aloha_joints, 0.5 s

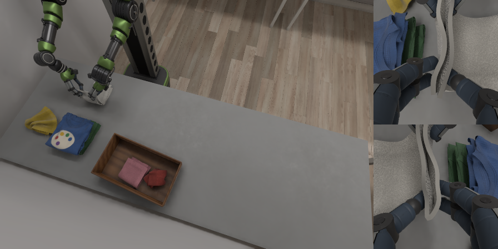R joints -8 8 67 25 -79 -18, 554 -46 890, 53 53 -67, 78 0 62, 3, tips 0 -13 148, 12 7 148, -12 8 148. L joints -8 8 67 25 -79 -19, 555 48 890, 53 -53 -67, -79 0 -62, 3, tips 0 13 147, 12 -5 147, -12 -8 148. Torso joints 832. Base. Camera 894 734 1835, -33 -9 -94, -28 96 1
[-0.134, 0.148, 1.161, 0.436, -1.377, -0.324, 0.02, 0.000, 0.013, 0.147, 0.012, -0.005, 0.147, -0.012, -0.008, 0.148, -0.140, 0.144, 1.164, 0.434, -1.371, -0.319, 0.03, 0.000, -0.013, 0.148, 0.012, 0.007, 0.148, -0.012, 0.008, 0.148, 0.832, 0.000, 0.000, 0.000]

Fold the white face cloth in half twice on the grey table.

[-0.151, -0.026, 1.500, 0.424, -1.476, -0.258, 0.00, 0.000, 0.000, 0.142, 0.012, 0.002, 0.144, -0.012, 0.000, 0.144, -0.157, -0.025, 1.499, 0.423, -1.475, -0.255, 0.00, 0.000, 0.000, 0.143, 0.012, -0.002, 0.145, -0.012, -0.001, 0.145, 0.832, 0.000, 0.000, 0.000]
